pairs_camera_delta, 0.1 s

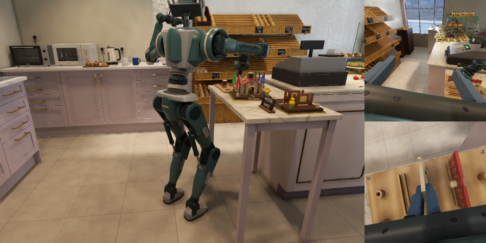R 452 -369 1850, -4 68 74, 99 -4 10, 7. L 31 -787 1828, 94 -1 35, 30 53 -79, 110. Base. Camera 1226, -1 -94 -34

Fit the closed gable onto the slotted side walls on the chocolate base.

R: position x=+0 y=-6 z=-2 rotation rx=+0.0 ry=+0.1 rz=+0.0 grip=-1 | base forward=+0 left=+0 turn_left=+0.0
